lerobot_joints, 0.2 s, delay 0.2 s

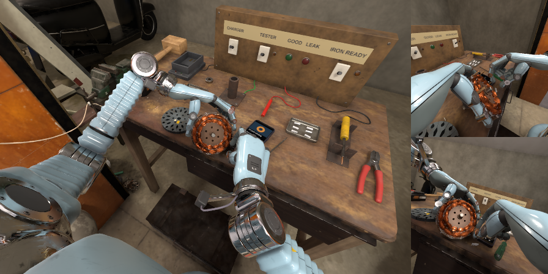R joints 29 18 -58 127 -30 -67 73, 462 130 814, 30 46 -84, 90 15 40, 0, tips 16 73 126, 16 104 127, 7 69 81, -10 63 72, -20 60 63. L joints 27 43 12 96 94 -92 -15, 487 210 825, -43 -37 -82, -68 73 3, 108, tips 14 -21 126, 24 -155 127, 6 -150 129, -11 -147 122, -27 -149 106. Torso joints 272. Camera 156 39 1224, 56 32 -76, 50 -87 0
{"right_j1.pos": 29.3, "right_j2.pos": 18.1, "right_j3.pos": -57.7, "right_j4.pos": 127.1, "right_j5.pos": -29.6, "right_j6.pos": -66.9, "right_j7.pos": 72.9, "right_grip.pos": 0, "right_thumb_x.pos": 15.9, "right_thumb_y.pos": 72.5, "right_thumb_z.pos": 126.3, "right_index_x.pos": 16.4, "right_index_y.pos": 104.4, "right_index_z.pos": 127.5, "right_middle_x.pos": 7.0, "right_middle_y.pos": 69.3, "right_middle_z.pos": 81.1, "right_ring_x.pos": -9.7, "right_ring_y.pos": 62.9, "right_ring_z.pos": 71.7, "right_little_x.pos": -20.5, "right_little_y.pos": 60.4, "right_little_z.pos": 63.3, "left_j1.pos": 26.8, "left_j2.pos": 43.2, "left_j3.pos": 11.7, "left_j4.pos": 95.5, "left_j5.pos": 93.5, "left_j6.pos": -91.6, "left_j7.pos": -14.5, "left_grip.pos": 100, "left_thumb_x.pos": 14.2, "left_thumb_y.pos": -20.9, "left_thumb_z.pos": 125.8, "left_index_x.pos": 24.0, "left_index_y.pos": -154.8, "left_index_z.pos": 127.0, "left_middle_x.pos": 5.8, "left_middle_y.pos": -150.2, "left_middle_z.pos": 128.6, "left_ring_x.pos": -11.3, "left_ring_y.pos": -146.8, "left_ring_z.pos": 122.0, "left_little_x.pos": -27.3, "left_little_y.pos": -149.2, "left_little_z.pos": 105.9, "t1.pos": 272.2}

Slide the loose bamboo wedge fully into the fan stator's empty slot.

{"right_j1.pos": 29.6, "right_j2.pos": 17.8, "right_j3.pos": -57.5, "right_j4.pos": 125.5, "right_j5.pos": -29.4, "right_j6.pos": -65.9, "right_j7.pos": 73.4, "right_grip.pos": 0, "right_thumb_x.pos": 16.0, "right_thumb_y.pos": 73.1, "right_thumb_z.pos": 125.9, "right_index_x.pos": 15.4, "right_index_y.pos": 107.4, "right_index_z.pos": 128.5, "right_middle_x.pos": 7.2, "right_middle_y.pos": 69.5, "right_middle_z.pos": 80.6, "right_ring_x.pos": -10.1, "right_ring_y.pos": 63.3, "right_ring_z.pos": 71.7, "right_little_x.pos": -19.5, "right_little_y.pos": 60.2, "right_little_z.pos": 63.2, "left_j1.pos": 26.5, "left_j2.pos": 42.8, "left_j3.pos": 11.5, "left_j4.pos": 95.6, "left_j5.pos": 93.8, "left_j6.pos": -91.8, "left_j7.pos": -14.9, "left_grip.pos": 92, "left_thumb_x.pos": 14.4, "left_thumb_y.pos": -34.0, "left_thumb_z.pos": 128.9, "left_index_x.pos": 23.4, "left_index_y.pos": -131.8, "left_index_z.pos": 133.0, "left_middle_x.pos": 6.8, "left_middle_y.pos": -139.0, "left_middle_z.pos": 130.0, "left_ring_x.pos": -11.4, "left_ring_y.pos": -146.6, "left_ring_z.pos": 122.1, "left_little_x.pos": -27.2, "left_little_y.pos": -149.6, "left_little_z.pos": 106.2, "t1.pos": 272.0}
